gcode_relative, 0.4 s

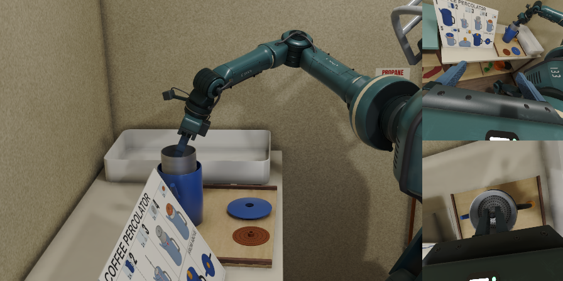R 503 -461 202, 37 -19 -91, -45 -89 0, 13. L 256 257 373, 44 -74 -50, -79 -59 17, 110. Base. Camera 905 884 771, -32 -88 -36, -93 36 -4

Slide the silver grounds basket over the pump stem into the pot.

T1 G91 G1 X-0.8 Y0.6 Z-33.3 A0.0 B0.0 C0.0 S8.1
